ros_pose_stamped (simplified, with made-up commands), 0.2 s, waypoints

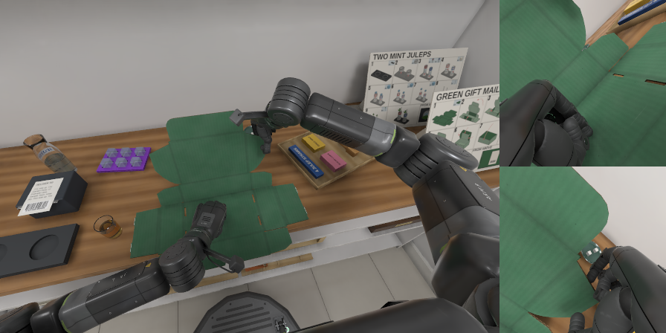R 511 -140 959, -3 0 -100, 99 10 -3, 26, tips 17 18 106, 16 76 108, 6 43 73, -10 40 66, -21 39 60. L 369 2 814, 36 -16 -92, -84 37 -39, 0, tips 21 -44 80, 17 -49 124, 6 -44 75, -10 -40 66, -22 -39 60. Base. Head -12 48. Camera 84 -17 1384, 63 -14 -77, -21 -98 1
right_pose: {position: {x: 0.5105, y: -0.1404, z: 0.9591}, orientation: {x: -0.671, y: -0.742, z: 0.010, w: 0.011}}
right_gripper: {position: 0.0260}
right_thumb: {thumb_x: 0.0165, thumb_y: 0.0185, thumb_z: 0.1062}
right_index: {index_x: 0.0165, index_y: 0.0755, index_z: 0.1077}
right_middle: {middle_x: 0.0062, middle_y: 0.0434, middle_z: 0.0727}
right_ring: {ring_x: -0.0098, ring_y: 0.0401, ring_z: 0.0660}
right_little: {little_x: -0.0213, little_y: 0.0394, little_z: 0.0595}
left_pose: {position: {x: 0.3686, y: 0.0021, z: 0.8141}, orientation: {x: -0.536, y: 0.820, z: -0.167, w: 0.108}}
left_gripper: {position: 0.0000}
left_thumb: {thumb_x: 0.0209, thumb_y: -0.0443, thumb_z: 0.0805}
left_index: {index_x: 0.0171, index_y: -0.0486, index_z: 0.1243}
left_middle: {middle_x: 0.0058, middle_y: -0.0437, middle_z: 0.0749}
left_ring: {ring_x: -0.0097, ring_y: -0.0404, ring_z: 0.0659}
left_little: {little_x: -0.0221, little_y: -0.0387, little_z: 0.0597}
base: {forward: 0.0000, left: 0.0000, turn_left: 0.000}
head: {pan: -0.207, tilt: 0.839}

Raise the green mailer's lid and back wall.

right_pose: {position: {x: 0.5559, y: -0.1363, z: 0.9426}, orientation: {x: -0.689, y: -0.722, z: 0.042, w: 0.043}}
right_gripper: {position: 0.0261}
right_thumb: {thumb_x: 0.0163, thumb_y: 0.0184, thumb_z: 0.1064}
right_index: {index_x: 0.0165, index_y: 0.0756, index_z: 0.1077}
right_middle: {middle_x: 0.0062, middle_y: 0.0434, middle_z: 0.0758}
right_ring: {ring_x: -0.0098, ring_y: 0.0405, ring_z: 0.0656}
right_little: {little_x: -0.0205, little_y: 0.0394, little_z: 0.0596}
left_pose: {position: {x: 0.3683, y: 0.0021, z: 0.8056}, orientation: {x: -0.536, y: 0.822, z: -0.160, w: 0.104}}
left_thumb: {thumb_x: 0.0209, thumb_y: -0.0437, thumb_z: 0.0812}
left_index: {index_x: 0.0163, index_y: -0.0498, index_z: 0.1252}
left_middle: {middle_x: 0.0058, middle_y: -0.0437, middle_z: 0.0748}
left_ring: {ring_x: -0.0097, ring_y: -0.0404, ring_z: 0.0658}
left_little: {little_x: -0.0218, little_y: -0.0384, little_z: 0.0594}
base: {forward: 0.0000, left: 0.0002, turn_left: 0.001}
